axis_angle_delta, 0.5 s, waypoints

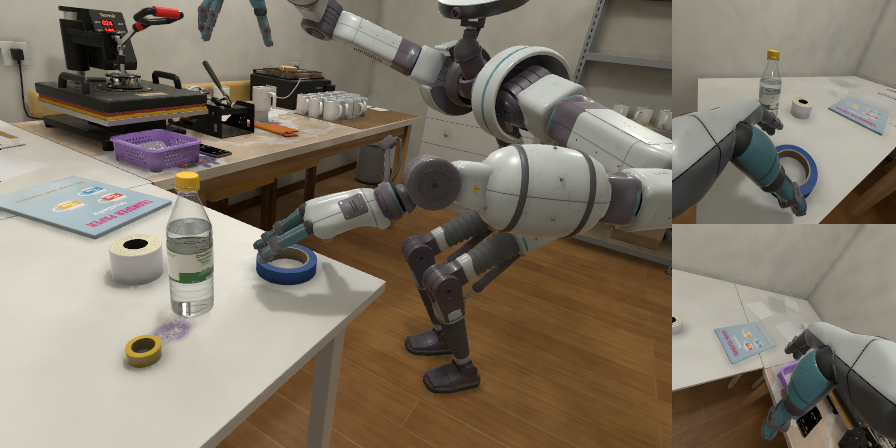R 810 66 381, 0 0 -100, 100 0 0, 119, tips 21 -14 152, 30 130 154, 6 130 155. L 702 520 70, 37 -54 -75, -87 -49 -8, 119, tips 21 14 152, 30 -130 154, 6 -130 154. Camera 806 1179 410, -23 -88 -41, -97 20 10

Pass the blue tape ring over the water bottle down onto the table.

right position: 0.0 0.0 0.0
left position: 1.2 -1.8 -4.7; rotation: 0.99 0.00 0.13 0.1; gripper: 10.9; thumb: 0.0 -0.8 0.1; index: 0.0 0.9 0.1; middle: 0.0 0.8 0.0
